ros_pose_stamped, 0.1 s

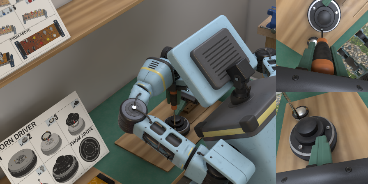R 489 -89 68, 0 85 -53, 100 1 1, 0. L 443 -12 209, 0 1 -100, -89 -46 0, 29. Base. Camera -456 1145 1360, 55 -58 -60, -76 -64 -7
right_pose: {position: {x: 0.4893, y: -0.0889, z: 0.0676}, orientation: {x: -0.614, y: -0.624, z: -0.343, w: 0.340}}
right_gripper: {position: 0.0000}
left_pose: {position: {x: 0.4432, y: -0.0117, z: 0.2088}, orientation: {x: -0.855, y: 0.519, z: 0.003, w: 0.002}}
left_gripper: {position: 0.0288}
base: {forward: 0.0000, left: 0.0000, turn_left: 0.000}

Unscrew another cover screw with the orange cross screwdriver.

right_pose: {position: {x: 0.4885, y: -0.0891, z: 0.0608}, orientation: {x: -0.617, y: -0.626, z: -0.336, w: 0.338}}
left_pose: {position: {x: 0.4438, y: -0.0124, z: 0.2077}, orientation: {x: -0.688, y: 0.725, z: 0.003, w: 0.003}}
left_gripper: {position: 0.0000}
base: {forward: -0.0001, left: 0.0001, turn_left: 0.000}
